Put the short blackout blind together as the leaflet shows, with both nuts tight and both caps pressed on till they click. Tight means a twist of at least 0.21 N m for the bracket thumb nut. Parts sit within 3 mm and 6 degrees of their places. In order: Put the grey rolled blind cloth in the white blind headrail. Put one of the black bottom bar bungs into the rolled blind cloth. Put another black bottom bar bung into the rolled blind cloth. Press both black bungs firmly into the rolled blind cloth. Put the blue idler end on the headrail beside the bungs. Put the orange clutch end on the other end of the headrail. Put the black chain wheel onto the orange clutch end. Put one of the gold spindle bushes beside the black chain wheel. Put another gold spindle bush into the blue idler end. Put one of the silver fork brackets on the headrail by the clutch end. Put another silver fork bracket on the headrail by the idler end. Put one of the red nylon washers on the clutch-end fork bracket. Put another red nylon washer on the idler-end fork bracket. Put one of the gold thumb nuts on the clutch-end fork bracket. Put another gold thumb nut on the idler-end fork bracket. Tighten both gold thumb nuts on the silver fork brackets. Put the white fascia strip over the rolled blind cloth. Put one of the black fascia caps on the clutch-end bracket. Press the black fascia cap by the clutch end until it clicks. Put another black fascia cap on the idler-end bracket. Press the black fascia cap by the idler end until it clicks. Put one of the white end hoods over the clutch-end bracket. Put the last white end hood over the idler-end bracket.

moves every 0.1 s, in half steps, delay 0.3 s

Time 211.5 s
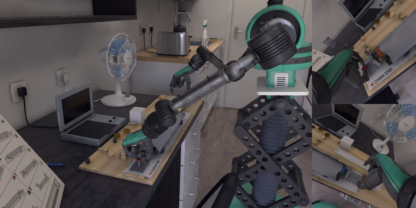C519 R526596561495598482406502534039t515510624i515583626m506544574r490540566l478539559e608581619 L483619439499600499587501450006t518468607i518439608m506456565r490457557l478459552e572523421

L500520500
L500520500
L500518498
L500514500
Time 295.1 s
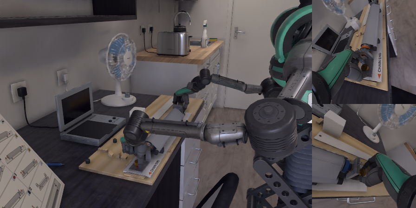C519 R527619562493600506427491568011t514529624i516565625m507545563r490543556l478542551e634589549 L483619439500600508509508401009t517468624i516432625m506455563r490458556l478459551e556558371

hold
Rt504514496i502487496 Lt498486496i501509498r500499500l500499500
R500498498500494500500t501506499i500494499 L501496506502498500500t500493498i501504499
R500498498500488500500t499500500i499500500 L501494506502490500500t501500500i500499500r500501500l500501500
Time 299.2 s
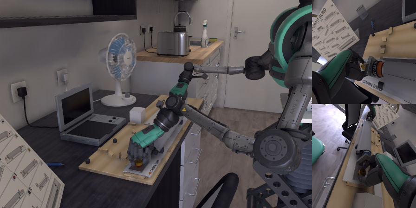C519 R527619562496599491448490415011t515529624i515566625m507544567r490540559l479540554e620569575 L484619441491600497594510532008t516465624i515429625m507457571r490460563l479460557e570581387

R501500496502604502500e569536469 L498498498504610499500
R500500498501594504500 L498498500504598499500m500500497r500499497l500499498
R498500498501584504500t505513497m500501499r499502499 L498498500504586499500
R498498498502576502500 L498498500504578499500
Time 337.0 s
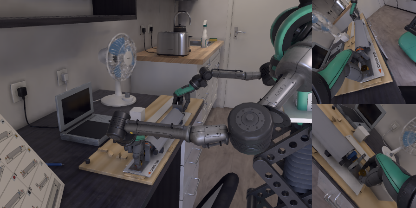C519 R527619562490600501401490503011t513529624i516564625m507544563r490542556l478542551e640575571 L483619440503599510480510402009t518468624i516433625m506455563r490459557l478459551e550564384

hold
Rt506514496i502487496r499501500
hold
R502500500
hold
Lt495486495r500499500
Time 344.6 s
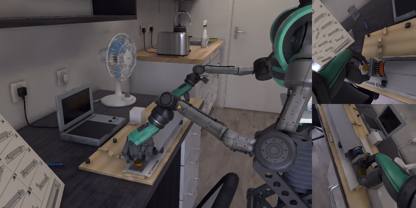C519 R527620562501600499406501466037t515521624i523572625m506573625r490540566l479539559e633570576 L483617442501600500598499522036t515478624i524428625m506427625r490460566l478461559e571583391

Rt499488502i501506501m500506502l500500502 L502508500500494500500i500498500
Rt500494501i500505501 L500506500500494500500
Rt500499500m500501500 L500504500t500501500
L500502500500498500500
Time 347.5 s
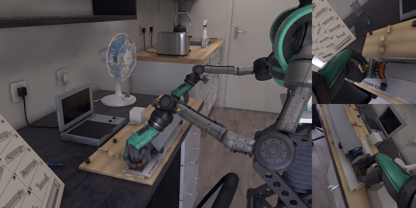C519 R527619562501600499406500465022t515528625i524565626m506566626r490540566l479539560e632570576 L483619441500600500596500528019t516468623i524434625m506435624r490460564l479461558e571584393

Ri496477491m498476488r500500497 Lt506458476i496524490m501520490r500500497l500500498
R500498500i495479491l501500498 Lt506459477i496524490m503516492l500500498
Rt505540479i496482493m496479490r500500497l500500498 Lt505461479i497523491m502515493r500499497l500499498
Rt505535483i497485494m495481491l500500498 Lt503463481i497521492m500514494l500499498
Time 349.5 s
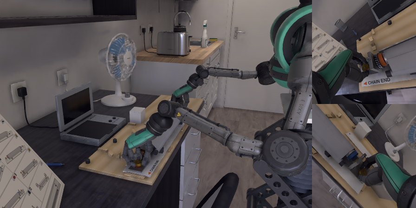C519 R527620561500600499400501506017t516531624i524562625m505565625r490543556l478542551e635574572 L483619440500600500599500488017t516468623i524435625m505438624r490457556l478458551e572579383

R501498504502558500500t503524491i498490496m499486494 L501496504502558500500t501468485i497518493m501511495
R501498504502546500500t503521493i498491497m500487495 L501496504502548500500t501469486
R503498505500524500500t504520493i499493497m499488495
R503498505500508500500i499493498m499487495 L503496505500508500500t499469486m501510496
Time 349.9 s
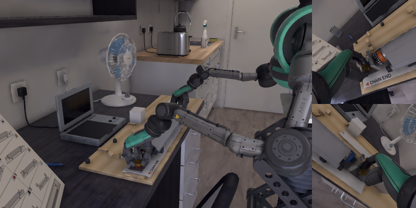C519 R527620561501600499404501527017t515531624i524562625m506565626r490543556l478542551e634577568 L483619440500600500595500468017t515468623i524435625m505438624r490457556l478458551e571576378

hold
Rt505524491i498490497m499485493
Rt506526490m500484493
hold
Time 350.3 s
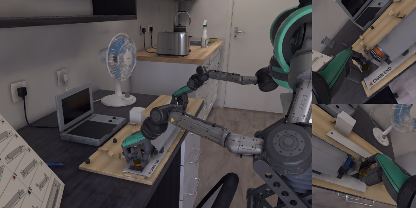C519 R527620561500600498411501546018t514531624i524562625m506566626r490543556l478542551e633581564 L482619440500600500586500449017t516468623i525435625m505438624r490457556l478458551e569573375

hold
R503498505502516498500 L503496505502520500500
R503498504502534498500 L503496505502536500500
R503498504500542500500t505525491 L503496505502544500500
R503498504500540500500 L505496505502540500500
R505498505502526500500t506524492i497491497 L505496505502528500500
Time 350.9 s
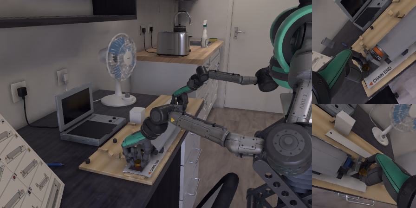C519 R527620562501600499413501549018t515531624i525562625m507565626r490543556l478542551e633581563 L482619440500600500584500445017t516468623i525435625m505438624r490457556l478458551e569572374

hold
R505498505500502498500t507522492i498492497m498485494 Lt497468486i496519493
Ri498493497m498486494
Rt507521493i498493498
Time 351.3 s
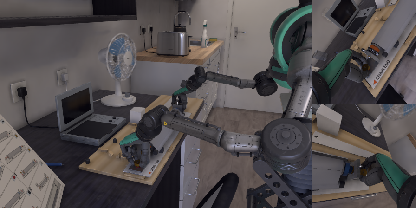C519 R526620561500600499428501569018t514531624i525561625m508566626r490543556l478542551e629584558 L482619440500600500568500426017t517468623i525434625m505438624r490457556l478458551e566569373

Lt496468485i497520492
Rt507523492i498492498m499485494
hold
R505500505502504500500t506521493m499486494 L506496507500504500500
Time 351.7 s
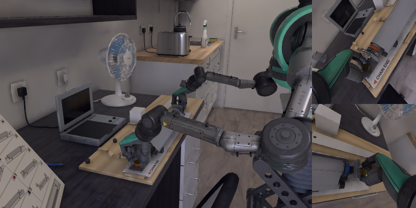C519 R526620561501600498429501570018t515531624i524562625m507566626r490543556l478542551e629584558 L482619440500600500567500426017t517468624i524434625m505438624r490457556l478458551e566569373

R505500505502514500500 L505496505500516500500t495467484i497521492
R505500505500526498500t506519493i498494497m498487494 L505496505500528500500
R505500503500534498500t506519494 L505496505502534500500
R507500503502534498500i498494498 L505496505502534500500
R507498503502522498500t506524491i498491497m499485493 L507494505502524500500
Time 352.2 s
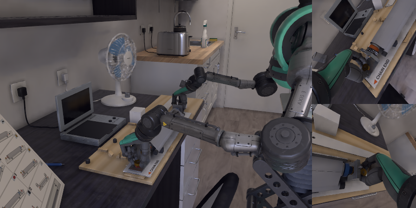C519 R526620562500600499431501573018t515531624i524562625m507565626r490543556l478542551e628585557 L482619440499600500564500423017t518468624i524434625m505438624r490457556l478458551e566568373

Rt506530488i498487496m499482492
Rt507530487m499481491
Ri498488496 Lt493467484
Rt507529488i497489496 L505496505500504498500
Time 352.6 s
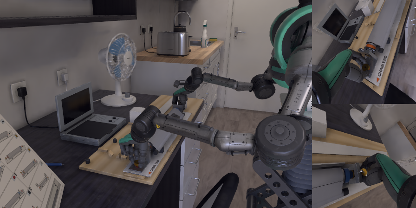C519 R526620561501600499447501585018t515531624i524562625m506566626r490543556l478542551e624586552 L482619440499600501548501412017t518468624i523434625m505438624r490457556l478458551e563567373

Rt507528489m500482492
Rt507526489i497490496
Rt506525491i498491497m499483493 Lt492467484
Rt505518494i499493498m498488495 Lt497475490i498517495m501507497
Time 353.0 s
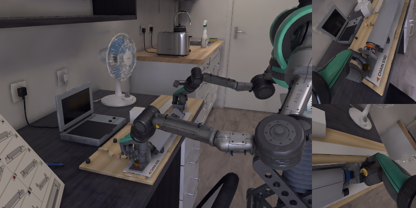C519 R526620562501600499447501585017t515531624i524561625m506566626r490543556l478542551e624586552 L482619440500600500547500412017t518468624i523434625m505439624r490457556l478458551e563567374

Rt501506498i499498499m499496498 Lt497491497i499506498m500503499
Rt500499500i499500500m501500500 Lt500501500i500499500m500499500
Rt500499500i500501500m501501500 Lt499501500
Rt500499500i500501500m500502500 L507496505500502500500t499502500i500499500m500497500
Rt500499500i500502500m500502500 Lt499502500i500498500m500497500
Rt500494500i499505500m500505500r500499501l500499501 Lt498506500i500494500m501494500r500501501l500501501
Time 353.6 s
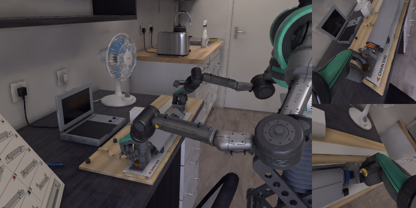C519 R527620562501600499448501585020t515530624i524563625m507567626r490543556l478542551e624586552 L482619440500600500547500412019t519469624i524432625m504439624r490457556l478458551e563567374

Rt500492500i499508500r500499502 Lt497508500m501493500r500500503
Rt500494499i499508499m499503499r500498506l501498505 Lt497506500i500494500m502492500r500501504l501502505
Rt500498500i500503500r500499504l501499504 Lt498502500i501495500m501497500r500503504l501501503
Rm499500500r500499507 Li501495500r500502506l501501506
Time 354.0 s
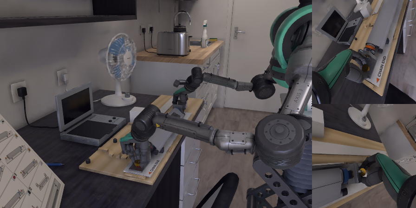C519 R527619562501600499448501585026t515527625i524567626m507570626r490543556l478541551e624586552 L483619440500600500546500411026t518473624i523431625m505434625r490457556l478458551e563567374

Rr500499505l501499503
Ri500499500 L501498504i501496500r500500504l500501504
Rl500499502 Li501496500m500500501l500500502
Rr500500501l500500502
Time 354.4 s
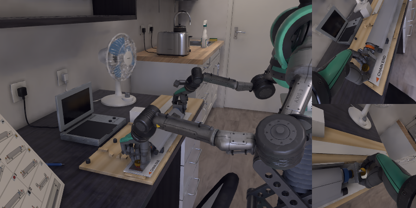C519 R527620562501600499448501585036t515521624i524573625m506573625r490541562l479540555e624586552 L483619440500600500546501411036t516478624i523427625m506428625r490460562l478460555e563567374

Lr500500501
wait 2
R500500502500494500500 L501490504
R500500502500484500500 L501480504
R500500502498474500500 L501462504
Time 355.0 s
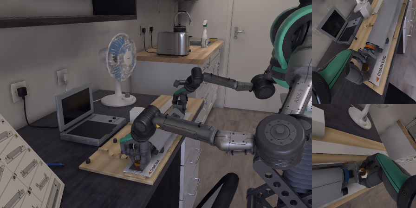C519 R527619562501600499448501585036t515521625i524572625m506572626r490540566l479539559e624586552 L483619440500600501546501411037t516478624i523426625m506428626r490460566l478461560e563567374

R500500502498466500500 L503450504
R500498500500462500500 L503452504i501499500
R502498500500460500500 L500464500
R500500500498462500500 L500480500i500501500
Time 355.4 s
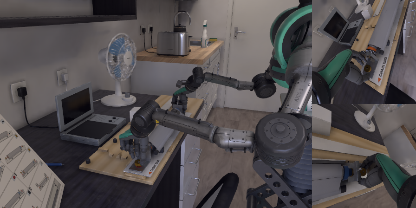C519 R527620562502600499437502578036t515521625i524572625m506572626r490540566l479539559e626586554 L483614440500600501546501411038t516478624i524424625m506428626r490460566l478461560e562566373

R500500500498462502500 Li499503500
R500500500498462502500 Li499505500
R500498500500460500500
R500498502500460500500
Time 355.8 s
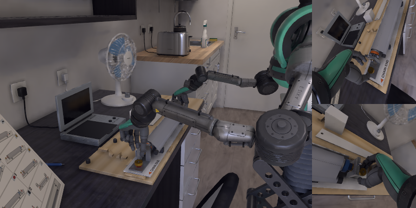C519 R527620562502600499418502557036t515521625i524572625m506572626r490540566l479539559e631583560 L483608441500600500546500411038t516478624i524424625m506428626r490460566l478461560e561564372

R500500500498462500500
R500500500498462500500
R500500500498462500500
R500498502500462500500
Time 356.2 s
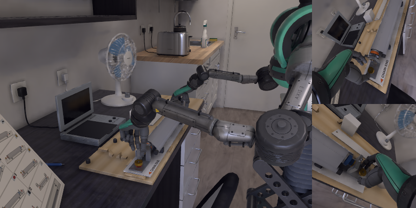C519 R527620562501600499405501532036t515521625i524572625m506572626r490540566l479539559e634580566 L483608441500600500546500411035t516478624i523428625m506428626r490460566l478461560e561564372

R500500502500462500500
R500498500498460500500
R500500500498462500500
R500500500500470500500
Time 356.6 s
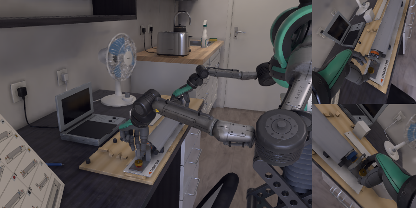C519 R527620562501600499400501505036t515521625i524572625m506572626r490540566l479539559e635575571 L483608441500600500546500411035t516478624i523428625m506428626r490460566l478461560e561564372

R500500500500480500500
R500498500498488500500
hold
R500498500500500500500
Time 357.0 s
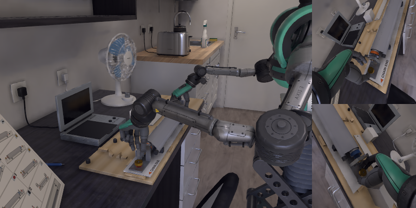C519 R527620562501600499402501481036t515521625i524572625m506572626r490540566l479539559e634572574 L483608441500600500546500411035t516478624i523428625m506428626r490460566l478461560e561564372

hold
hold
hold
hold
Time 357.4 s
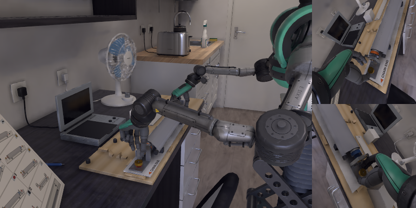C519 R527620562501600499403501478036t515521625i524572625m506572626r490540566l479539559e634571575 L483608441500600500546500411035t516478624i523428625m506428626r490460566l478461560e561564372

hold
R502502500
hold
hold
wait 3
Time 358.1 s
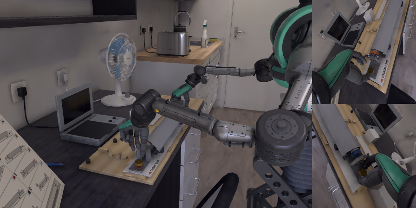C519 R527620562501600499402501478036t515521625i524572625m506572626r490540566l479539559e634571575 L483608441500600500546500411035t516478624i523428625m506428626r490460566l478461560e561564372

hold
hold
R500498502
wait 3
Rt500506500i500494500m500493500
Rt500511500i500489500m500489500
Rt501513497i500494499m500494498r500500499
Rt500501500i500499500m500498500r500499500
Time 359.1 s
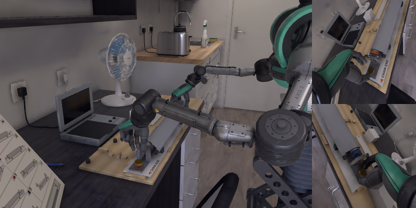C519 R527620562501600499402501478035t515522625i524572625m506572626r490540566l479539559e634571575 L483608441500600500546500411035t516478624i523428625m506428626r490460566l478461560e561564372

Rt501513496i499493498m500492497r500500499
Rt503531488i498483495m499483493r500500497l500501498
Rt506546475i497475490m499475487l501500497
R502498500t507546474i496475490r500500497l501501497
Rr500500497l501501498
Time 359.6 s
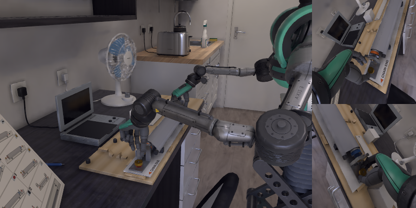C519 R527620562501600499402501478020t515529624i524564625m506564626r490540565l479539559e634571575 L483608441500600500546500411035t516478624i523428625m506428626r490460566l478461560e561564372

Rt508542478i494478491m503479490r500500497l500500498
Rt508539481i498478491m504481491r500500497l500500498
Rt507534484i500481493m505484492r500500497l500500498 L500498500
Rt506529488i500484495m504486494l500501498
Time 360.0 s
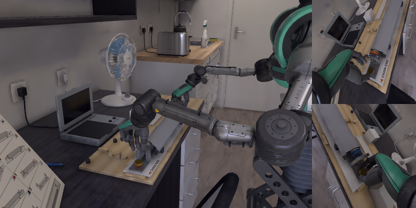C519 R527620562501600499403501477017t513531624i521564625m501562625r490540561l479540556e634571575 L483608441500600500546500411035t516478624i523428625m506428626r490460566l478461560e561564372

Rt503524491i498487496m500488495r500501498l500501498
R502498498500504500500t502518495i497490497m500492497r500501498l500501498
R502498498500524500500t501510498i498493498m501495498r500501498l500501498
R500500498500546500500t501511497
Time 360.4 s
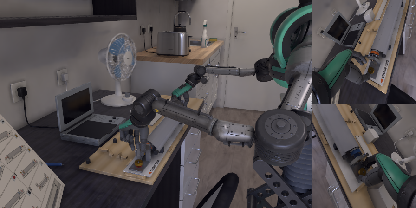C519 R527620563501600499403501478018t515530624i525564626m505563625r490540558l479540553e634571575 L483608441500600500546500411035t516478624i523428625m506428626r490460566l478461560e561564372

R500500498500556500500t503514496i498492497m500493497r499501499l500501499
R500498498502556500500t504519494i498490497m500490496r499502500
R500498498502536500500t506526491i498488496m499486494
R500498500502516500500t507531488i498486495m499483492r500501500
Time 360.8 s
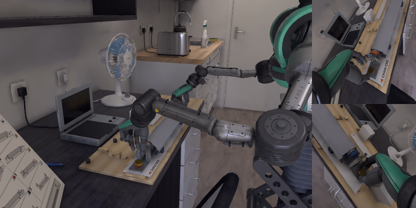C519 R527620562501600498400501498020t513529624i524563625m507564626r490541556l478541551e635573573 L483608441500600500546500411035t516478624i523428625m506428626r490460566l478461560e561564372

Rt508531487m499482492
hold
Rt509529488m498483492
Rt508527489i497489496m498483493
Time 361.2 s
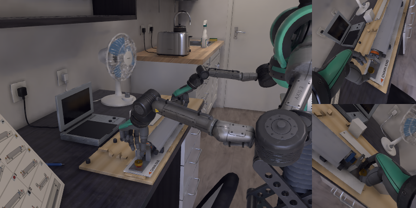C519 R527620562501600499402501520018t512530624i524561625m507565626r490543556l478542550e635577569 L483608440500600500546500411035t516478624i523428625m506428626r490460566l478461560e561564372

Rt508525491m498485494
Rt508524492i497491497
R500498502500504500500t508522492m499486494
R500498502500516500500t508521493i498492497
R501500504500532500500
R501498504500542500500t508521493
R501498504500540500500t508523492i498492497m498485494e487514478
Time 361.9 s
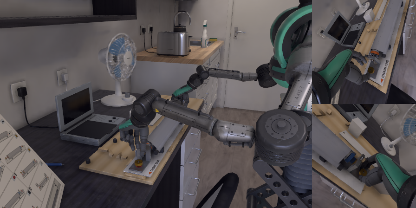C519 R527620562501600499402501521018t514530624i524561625m507565626r490543556l478542550e635577569 L483608440500600500546500411035t516478624i523428625m506428626r490460566l478461560e561564372

R501498506500528500500t509524491i497491497m498484493
Rt510526491m498483493
Rt510526490
Rt511526490i497490496
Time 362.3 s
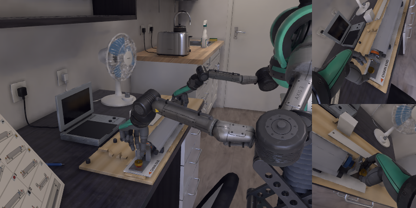C519 R527620562501600498410501545018t513530624i524560624m507566626r490543556l478542550e633580565 L483608440500600500546500411035t516478624i523428625m506428626r490460566l478461560e561564372

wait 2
R503498505502518498500
R503498505502536498500
R503498505502544500500t510527490i497488496m499483493
R503498505502542500500t510528489i497487496m499482492
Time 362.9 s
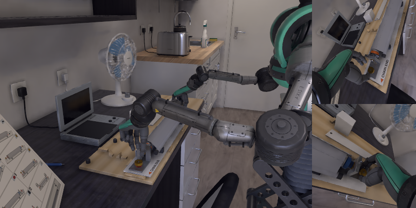C519 R527620562501600498412501547018t513530624i524561625m506565626r490543556l478542550e633580564 L483608440500600500546500411035t516478624i523428625m506428626r490460566l478461560e561564372

R503498505502528500500
Rt510527490m500484493
Rt511526490i497488496m500485493
Rt511524491i497489496
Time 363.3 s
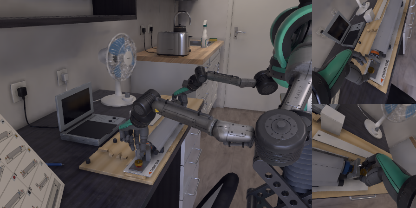C519 R527620562501600499426502567018t514530624i524562625m505564626r490543556l478542550e629583559 L483608440500600500546500411035t516478624i523428625m506428626r490460566l478461560e561564372

Rt511523492i497490496m500486494
Rt512521492m500487494
Rt512521493i497491497
hold
Rt509517495i498493498m500490496
Rt503506499i499497499m500496499
Rt499500500i500501500m500501500
R505500505t500499500
Rt500499500i499501500m500502500
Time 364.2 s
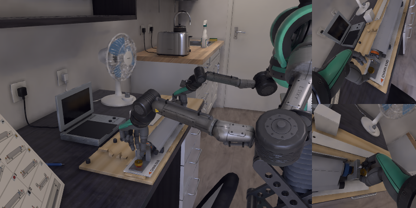C519 R527620562501600499429501570019t514529624i525562625m506565626r490543556l478542550e629584558 L483608440500600500546500411035t516478624i523428625m506428626r490460566l478461560e561564372

Rt500499499i500501499m500503500
Rt500495500i500505500m500506500r500499501l500499501
Rt500494500i499508500m500506500r500498504l501497503
Rt501495500i499506500m500504499r500499504l500499504
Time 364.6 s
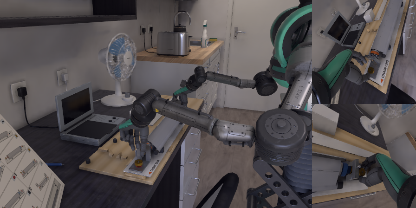C519 R527620563501600499430501571023t514527625i525565626m506566626r490543556l478542550e629584558 L483608441500600500546500411035t516478624i523428625m506428626r490460566l478461560e561564372

Rt501498500r500499507l501498504
Rl501499505
Rr500499505
Rr500500502l500501503
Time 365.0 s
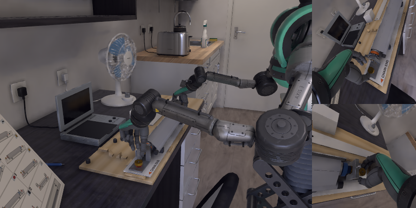C519 R527620563501600499430501571035t515522624i524572625m506572625r490541560l478540554e629584558 L483608441500600500546500411035t516478624i523428625m506428626r490460566l478461560e561564372

Rr500500502l500500502
Rr500500501
hold
hold
R500486500 L500488500
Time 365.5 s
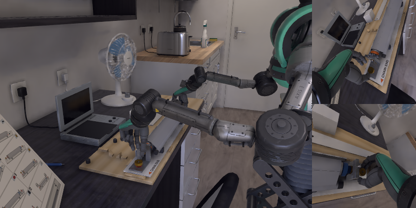C519 R527620563501600499430501571036t515521624i524572625m506572625r490540566l479539559e629584558 L483608441500600500546500411035t516478624i523428625m506428626r490460566l478461560e561564372

R500470500 L500476500
R498444502 L500458500
R498426502 L502448500
R498426500 L500448498
R500444500 L500462500
R500470500 L500480500
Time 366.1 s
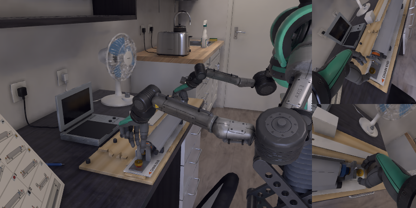C519 R527614563501600499430501571036t515521624i524572625m506572625r490540566l479539559e628583559 L483603441500600500546500411035t516478624i523428625m506428626r490460566l478461560e561562371

hold
L500498500
hold
B500499500
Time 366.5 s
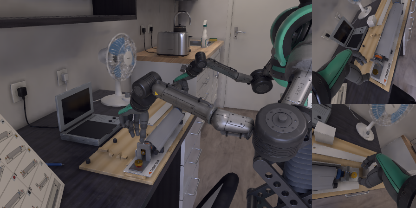C519 R527602563501600499429501571036t515521624i524572625m506572625r490540566l479539559e624582560 L483595440500600500546500411035t516478624i523428625m506428626r490460566l478461560e559560370

B505493500
B512481500
B521468500
B528458500
B532452500
